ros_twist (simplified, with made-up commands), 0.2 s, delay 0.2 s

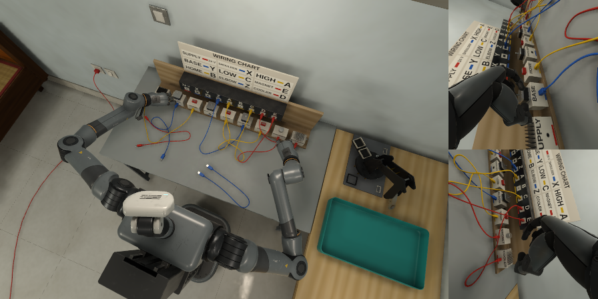R 569 -296 1005, 48 -26 -84, 65 74 14, 16, tips 18 23 107, 26 69 109, 6 44 75, -13 40 67. L 626 383 900, 61 9 -79, -35 92 -16, 17, tips 18 -23 107, 26 -69 109, 6 -44 74, -13 -40 66. Base. Camera 95 -193 2108, 31 14 -94, 41 -91 0

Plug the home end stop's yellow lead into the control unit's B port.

right_twist: {linear: {x: 0.000, y: 0.000, z: 0.000}, angular: {x: 0.00, y: 0.00, z: 0.00}}
right_gripper: {position: 0.016}
right_thumb: {thumb_x: 0.000, thumb_y: 0.000, thumb_z: 0.000}
right_index: {index_x: 0.000, index_y: 0.000, index_z: 0.000}
right_middle: {middle_x: 0.000, middle_y: 0.000, middle_z: 0.000}
right_ring: {ring_x: 0.000, ring_y: 0.000, ring_z: 0.000}
left_twist: {linear: {x: 0.009, y: 0.271, z: -0.057}, angular: {x: -0.02, y: 0.13, z: 0.10}}
left_gripper: {position: 0.017}
left_thumb: {thumb_x: 0.000, thumb_y: 0.000, thumb_z: 0.000}
left_index: {index_x: 0.000, index_y: 0.000, index_z: 0.000}
left_middle: {middle_x: 0.000, middle_y: 0.000, middle_z: 0.000}
left_ring: {ring_x: 0.000, ring_y: 0.000, ring_z: 0.000}
cmd_vel: {linear: {x: 0.000, y: 0.000}, angular: {z: 0.00}}
